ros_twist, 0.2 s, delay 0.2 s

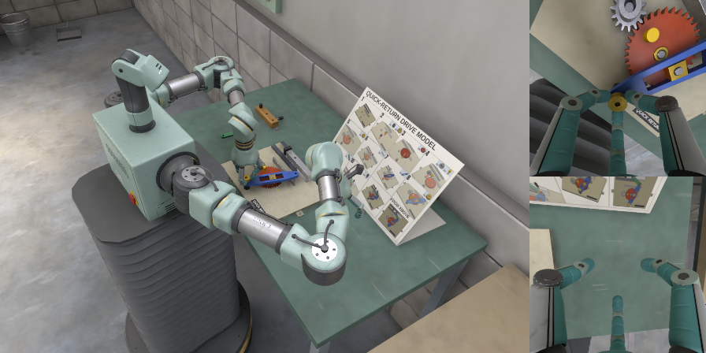R 421 -394 134, 30 -15 -94, -60 -79 -7, 75, tips 0 -46 147, 39 23 146, -39 22 146. L 321 -34 52, 0 1 -100, 92 -39 0, 24, tips 0 20 146, 17 -10 146, -17 -10 146. Base. Camera -235 -896 1057, 43 57 -70, 80 -60 -1

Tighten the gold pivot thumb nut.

right_twist: {linear: {x: 0.000, y: 0.000, z: 0.000}, angular: {x: 0.00, y: 0.00, z: 0.00}}
right_gripper: {position: 0.075}
right_thumb: {thumb_x: 0.000, thumb_y: 0.000, thumb_z: 0.000}
right_index: {index_x: 0.000, index_y: 0.000, index_z: 0.000}
right_middle: {middle_x: 0.000, middle_y: 0.000, middle_z: 0.000}
left_twist: {linear: {x: 0.000, y: 0.000, z: 0.000}, angular: {x: 0.01, y: -0.01, z: -2.03}}
left_gripper: {position: 0.009}
left_thumb: {thumb_x: 0.000, thumb_y: 0.000, thumb_z: 0.000}
left_index: {index_x: 0.000, index_y: 0.000, index_z: 0.000}
left_middle: {middle_x: 0.000, middle_y: 0.000, middle_z: 0.000}
cmd_vel: {linear: {x: 0.000, y: 0.000}, angular: {z: 0.00}}
